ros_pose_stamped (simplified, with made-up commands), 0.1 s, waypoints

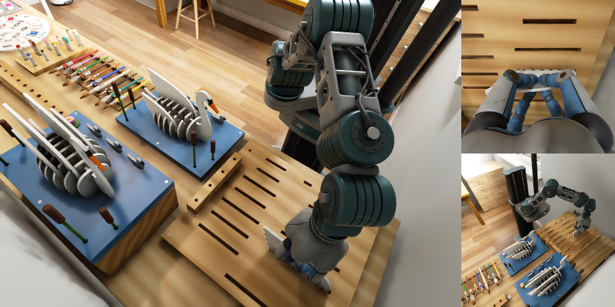R 569 165 938, 0 0 -100, 71 71 0, 9, tips 0 -13 156, 14 0 155, 0 14 156, -14 0 156. Base. Camera 802 110 1491, -52 -31 -80, -59 81 7
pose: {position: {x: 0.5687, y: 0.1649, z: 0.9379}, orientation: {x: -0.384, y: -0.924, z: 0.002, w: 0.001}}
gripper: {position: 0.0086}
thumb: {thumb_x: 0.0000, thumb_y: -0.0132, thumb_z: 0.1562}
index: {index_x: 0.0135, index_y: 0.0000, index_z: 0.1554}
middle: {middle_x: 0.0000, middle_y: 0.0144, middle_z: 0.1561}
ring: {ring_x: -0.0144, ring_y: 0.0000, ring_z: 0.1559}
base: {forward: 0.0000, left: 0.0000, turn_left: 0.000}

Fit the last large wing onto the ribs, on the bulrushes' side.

pose: {position: {x: 0.5676, y: 0.1579, z: 0.9579}, orientation: {x: -0.387, y: -0.922, z: 0.000, w: 0.000}}
gripper: {position: 0.0000}
thumb: {thumb_x: 0.0000, thumb_y: 0.0003, thumb_z: 0.1494}
index: {index_x: -0.0037, index_y: 0.0000, index_z: 0.1453}
middle: {middle_x: 0.0000, middle_y: -0.0043, middle_z: 0.1452}
ring: {ring_x: 0.0043, ring_y: 0.0000, ring_z: 0.1450}
